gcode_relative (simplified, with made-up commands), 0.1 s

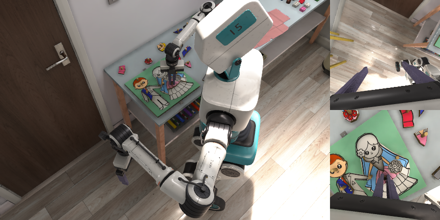R 359 -232 30, 0 0 -100, -95 -30 0, 10. L 349 405 267, 0 0 -100, 0 -100 0, 128. Base. Camera 84 754 1304, 17 -52 -84, -96 -28 -2

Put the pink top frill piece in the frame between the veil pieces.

T1 G91 G1 X0.0 Y0.0 Z0.0 A0.0 B0.0 C0.0 S27.1
